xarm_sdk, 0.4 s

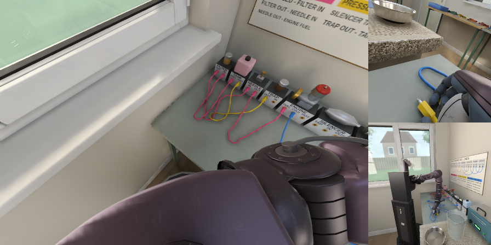R -136 -466 1, -24 -33 -92, -84 54 2, 11, tips 14 23 90, 14 56 92, 5 36 62, -8 34 55, -18 33 50. Base. Head -19 62. Camera 111 -21 522, 44 -16 -88, -33 -94 0
arm.set_servo_cartesian([-136.3, -466.1, 1.0, 178.6, -23.7, -122.4])
arm.set_gripper_position(114)
arm.move_thumb(14.0, 23.0, 90.4)
arm.move_index(14.5, 56.4, 91.5)
arm.move_middle(4.6, 36.3, 62.3)
arm.move_ring(-8.5, 33.9, 55.3)
arm.move_little(-17.9, 32.5, 50.3)
base.move(0.0, 0.0, 0.0)
head.move(-19.4, 62.1)

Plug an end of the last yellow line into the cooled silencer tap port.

arm.set_servo_cartesian([-134.2, -468.2, -6.3, 179.8, -12.7, -122.9])
arm.set_gripper_position(112)
arm.move_index(14.4, 56.3, 91.6)
arm.move_middle(4.6, 36.0, 62.4)
arm.move_ring(-8.5, 33.9, 55.5)
arm.move_little(-17.7, 32.3, 50.2)
base.move(0.0, -0.2, 0.0)
head.move(-19.3, 62.0)
